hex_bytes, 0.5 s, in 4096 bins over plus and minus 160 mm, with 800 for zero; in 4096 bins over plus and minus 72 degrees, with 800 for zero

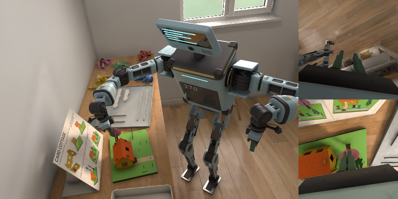R -316 925 1017, 20 98 4, -19 0 98, 1. L 431 884 798, 0 100 0, -60 0 -80, 30. Base. Camera 1036, -6 57 82, 100 10 0

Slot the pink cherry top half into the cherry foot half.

83C7FD917800800800FFF800800800800800800BA7800800800
